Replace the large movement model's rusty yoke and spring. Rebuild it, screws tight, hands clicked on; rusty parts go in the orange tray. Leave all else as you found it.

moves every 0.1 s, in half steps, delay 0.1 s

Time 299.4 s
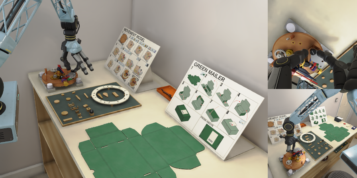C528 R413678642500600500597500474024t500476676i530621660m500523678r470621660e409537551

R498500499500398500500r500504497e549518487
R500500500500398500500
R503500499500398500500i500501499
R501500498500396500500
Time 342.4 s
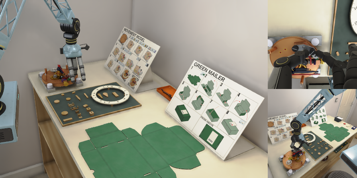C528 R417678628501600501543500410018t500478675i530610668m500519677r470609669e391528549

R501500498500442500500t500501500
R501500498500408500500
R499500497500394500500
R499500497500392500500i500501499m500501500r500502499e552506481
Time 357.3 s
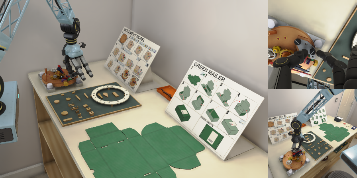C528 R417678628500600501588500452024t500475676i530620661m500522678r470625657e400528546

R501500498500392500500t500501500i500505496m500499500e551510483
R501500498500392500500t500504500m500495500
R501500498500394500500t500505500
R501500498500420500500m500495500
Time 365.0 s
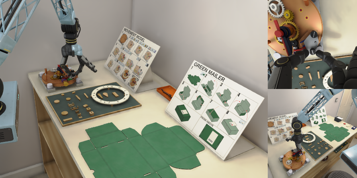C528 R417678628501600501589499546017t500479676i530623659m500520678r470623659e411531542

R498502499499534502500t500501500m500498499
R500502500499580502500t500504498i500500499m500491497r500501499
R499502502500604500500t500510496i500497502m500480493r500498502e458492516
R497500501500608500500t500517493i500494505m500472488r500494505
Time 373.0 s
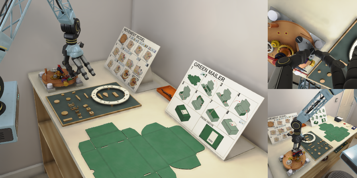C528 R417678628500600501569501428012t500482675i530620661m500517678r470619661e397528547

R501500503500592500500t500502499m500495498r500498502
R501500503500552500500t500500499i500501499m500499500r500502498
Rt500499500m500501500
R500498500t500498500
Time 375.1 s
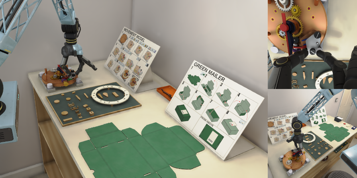C528 R417678627500600501586499551022t500476676i530622660m500522678r470624657e411531542

hold
Rt500503500i500503497m500497500
Rt500505500m500494500
Rt500505500
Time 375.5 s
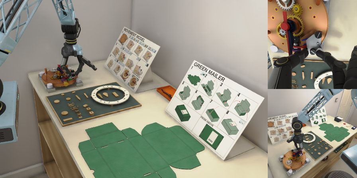C528 R417678628500600501586499551020t500477676i530621660m500520679r470624657e411531542

Rt500505500m500499499
Rt500504498i500503497m500493497
Rt500509496i500501499m500483493r500495504
Rt500505497i500499501m500489496r500493506
Rt500504499
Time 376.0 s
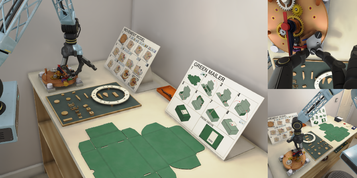C528 R417678628500600501586499550012t500482675i530619662m500518678r470622659e411531542

R498500499500512500500m500492497r500495504
R498500499500550500500e484496506
R498500499500586500500
R498500499500606500500
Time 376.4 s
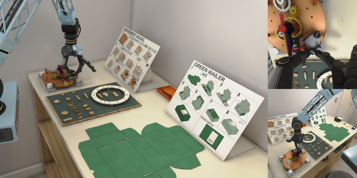C528 R417678628500600501595499531012t500482675i530619662m500518678r470616664e408530543

R500500500500608500500
R500500500500608500500
R500500500502608501500
R501500503502610501500e458496516
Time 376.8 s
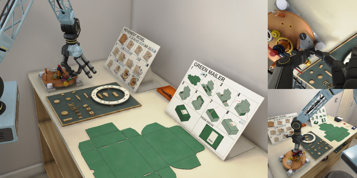C528 R417678628500600501591500458011t500482675i530619662m500516677r470616664e398528546

R501502503500610500500
R501502503500590500500t500501499m500497499
R499500502500550500500t500499500m500501500
Rm500502500
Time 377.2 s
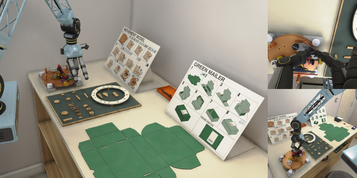C528 R417678628500600501544501410009t500483675i530619662m500516677r470616664e391527549

hold
Rt500498500m500502500
Rm500502501
Rt500495500m500505501
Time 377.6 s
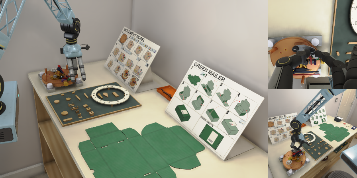C528 R417678628500600501542501409013t500481675i530619662m500517677r470616664e391528549

Rm500506501
R500500500500496500500
R498500499500462500500t500497500i500502499m500502500r500503498
R499498497500424500500i500503497r500506496
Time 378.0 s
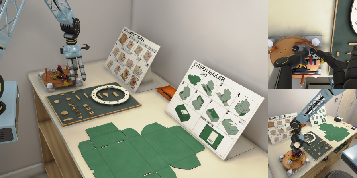C528 R416678628500600501550501413022t500477675i530619662m500523678r470616664e392528549

R502500496500400500500i500504496r500507495
R501500498500394500500t500499501i500504496r500505496e549506482
R498500499500416500500t500499501i500505495m500501501r500503497
R501500498500456500500t500504499i500504496m500494498r500501499
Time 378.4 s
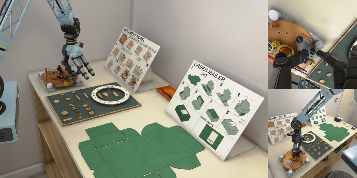C528 R417678628500600501593500464024t500475676i530619662m500523678r470623659e400528546

R501502498t500501500i500506495m500500501r500502498
R500502500500500500500t500503499i500505495m500496499r500502498
Rt500508498i500502498m500489497r500499500
Rt500500501i500504496m500500501r500504496
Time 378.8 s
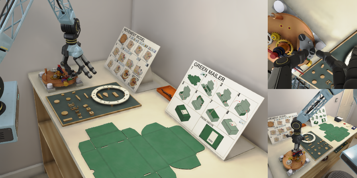C528 R417679628500600501595500469017t500479675i530620661m500519677r470621661e401529546

Rt500501501i500505496m500502501r500504496
Rt500499500m500499500r500506495
Rt500504499i500503498m500493498r500503498
Rt500505498i500498502m500491497r500500499
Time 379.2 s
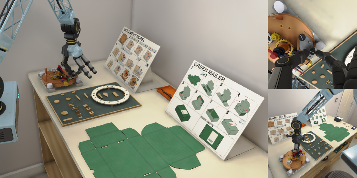C528 R417678628500600501595500469015t500480675i530624658m500518677r470622659e401529546

Rt500503499i500496503m500493498r500498502
R498500499t500503499r500496503
R498500499500522500500i500498501r500495504
R500500500500562500500i500496503r500498501
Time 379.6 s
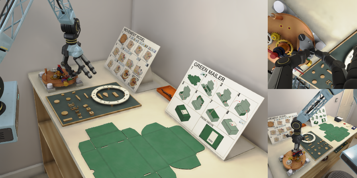C528 R417678628500600501593500464012t500481675i530619661m500517677r470616664e400528546

R499500502500594500500
R499500502500604500500e460498515
R499500502500596500500t500501500i500499501m500496499r500505497
R500500500500562500500t500499500i500501499m500499500r500501499
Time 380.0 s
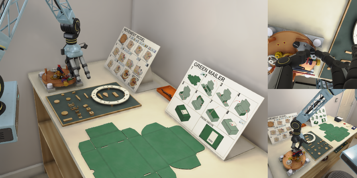C528 R417678628500600500551500414010t500483674i530616664m500516677r470614666e393528549

Ri500502498m500501500r500499501
R500500500t500498500m500501500r500496503
Rt500498500m500502500r500499501
Rt500498500r500499501
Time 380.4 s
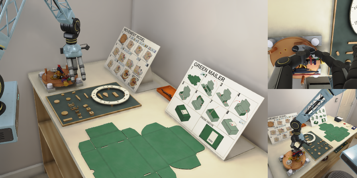C528 R417678628500600500542500409013t500481674i530618662m500517677r470613667e391528549

Rt500497500m500503500
Rm500503500
R500492500m500503500
R500478500i500501500r500502499
R500470500t500498501i500504497m500501501r500507495
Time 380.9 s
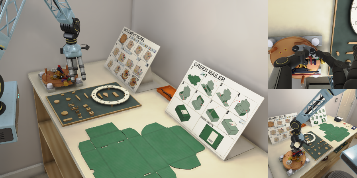C528 R417677628500600500542500409019t500478675i530618662m500521677r470613667e391527548

R501470498t500498501i500505496m500501501
R501480498t500497501r500509492
Ri500503497m500501500r500507494
Ri500502498
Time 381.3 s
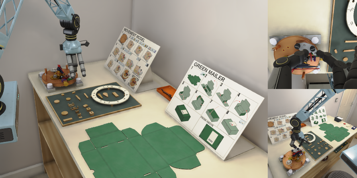C528 R417672628501600500542500409022t500477675i530623658m500522678r470620661e390525546

Rr500503497
hold
R500498500t500499501m500501501
Rt500488505i500495505m500511504r500495504
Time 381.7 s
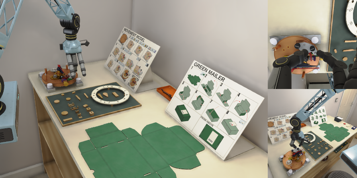C528 R417672628500600500542500409024t500475676i530624657m500523678r470624657e390525546

Rt500465507i500484512m500534506r500484512
Rt500444503i500473518m500548503r500473518
Rt500445498i500474516m500548499r500472517
Ri500480511m500540494r500480511
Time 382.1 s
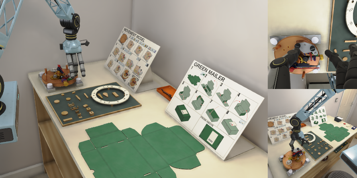C528 R417672628500600500542500409113t500430682i530602673m500566684r470601673e390525546

Rt500480495i500489505
Rt500489495
Rt500494497
R501498498t500497498i500497500m500499499r500497500
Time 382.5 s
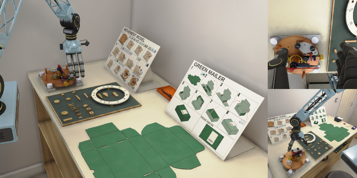C528 R417672628500600500542500409152t500410677i530591678m500590678r470591678e390525546

R503492497502496501500t500502499i500494500m500495500r500494500
R506486492502492501500t500507500i500492500m500492500r500491500
R513488486500484500500t500510500i500490500m500490500r500490500
R518494479500478500500t500510500i500490500m500490500r500489500
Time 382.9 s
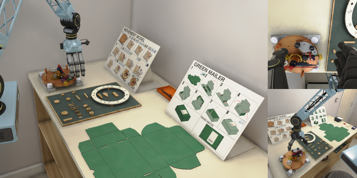C528 R418670627500600501547501412143t500416677i530582678m500581679r470582678e391524544

R522500475500470500500t500509499i500489499m500489499r500489499
R524500469500466500500t500507499i500489499m500489499r500489499
R525500467500464500500t500506500i500489500m500489500r500490500
R525500467500464500500t500506500i500490500m500490500r500490500
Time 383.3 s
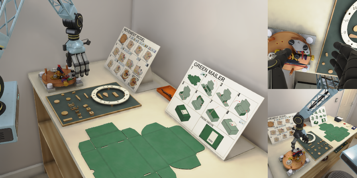C528 R423670621500600501566501425120t500425676i530568678m500568678r470568678e395522540

R525500467500464500500t500507499i500489500m500489500r500489500
R525498467500464500500t500508499i500488500m500489500r500488500
R527500468498466499500t500509499i500488500m500488500r500488500
R527500468497466501500t500510500i500488500m500488500r500488500
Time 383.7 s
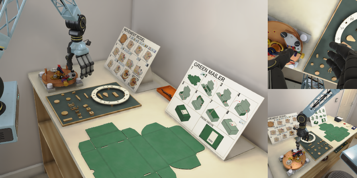C528 R428670615500600501583500444099t500433676i530555678m500555678r470555678e400521535

R524500469499464502500t500510500i500488500m500488500r500488500
R527500468500464500500t500510500i500488500m500488500r500488500
R525500467500464500500t500511500i500488500m500488500r500488500
R524500469500464500500t500511500i500488500m500488500r500488500
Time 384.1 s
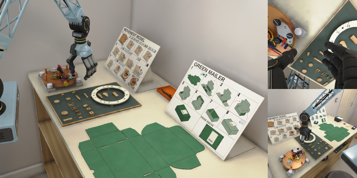C528 R433670608500600501594500466074t500444676i530541678m500541678r470541678e404520530

R527500468500464500500t500511500i500490500m500489500r500489500
R527498468500466500500t500511500i500495500m500495500r500495500
R525498467500466500500t500512500i500496500m500496500r500496500
R525500467500464500500t500512500i500498500
